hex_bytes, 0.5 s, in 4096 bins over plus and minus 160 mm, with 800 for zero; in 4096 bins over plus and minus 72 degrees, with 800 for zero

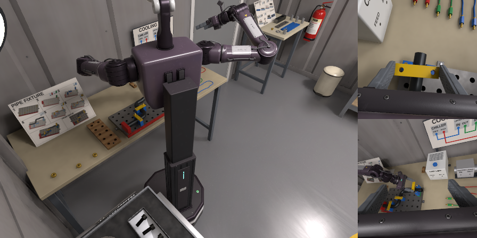R 146 559 1386, -81 50 30, 50 33 80, 110. L -210 980 1360, 37 82 44, 76 0 -65, 79. Base. Camera 1126, 0 70 71, 100 0 0

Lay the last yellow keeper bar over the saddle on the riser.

8017F880180080080000085182B87E7B47F986B5FC800800800
